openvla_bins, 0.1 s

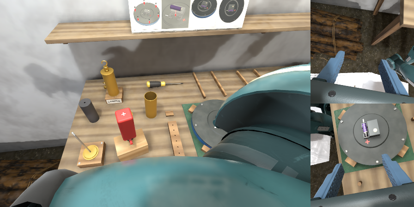R 417 -11 433, -51 60 61, -12 -76 64, 70. L -514 299 163, 1 19 98, 100 0 -1, 64. Base. Head -35 50. Camera 521, 0 -65 -76

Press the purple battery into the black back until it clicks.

129 127 127 128 129 127 163 128 128 128 128 128 128 148 128 128 128 128 128
